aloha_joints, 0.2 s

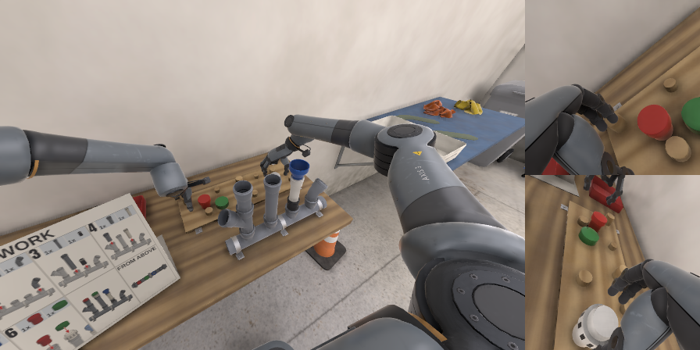R joints 77 58 -88 60 137 -56 -68, 676 -280 99, -1 1 -100, 37 93 0, 71, tips 17 3 123, 28 90 125, 6 90 125, -13 40 66. L joints 109 41 -124 84 -103 42 -93, 634 87 100, 0 1 -100, -99 -16 0, 61, tips 17 -8 123, 27 -86 125, 6 -86 125, -13 -40 66. Torso joints 650. Base. Head -19 41. Camera 129 -28 613, 71 -25 -66, -33 -94 0
[1.900, 0.707, -2.160, 1.470, -1.802, 0.725, -1.618, 0.64, 0.017, -0.008, 0.123, 0.027, -0.086, 0.125, 0.006, -0.086, 0.125, -0.013, -0.040, 0.066, 1.351, 1.015, -1.530, 1.040, 2.397, -0.986, -1.190, 0.74, 0.017, 0.003, 0.123, 0.028, 0.090, 0.125, 0.006, 0.090, 0.125, -0.013, 0.040, 0.066, 0.650, 0.000, 0.000, 0.000, -0.338, 0.723]

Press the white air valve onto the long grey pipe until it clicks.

[1.899, 0.707, -2.161, 1.470, -1.803, 0.724, -1.617, 0.64, 0.017, -0.008, 0.123, 0.027, -0.085, 0.124, 0.006, -0.085, 0.124, -0.013, -0.040, 0.067, 1.342, 0.984, -1.565, 1.001, 2.434, -0.964, -1.231, 0.73, 0.017, 0.003, 0.123, 0.027, 0.091, 0.125, 0.006, 0.091, 0.125, -0.013, 0.040, 0.067, 0.651, 0.000, 0.000, 0.000, -0.338, 0.723]
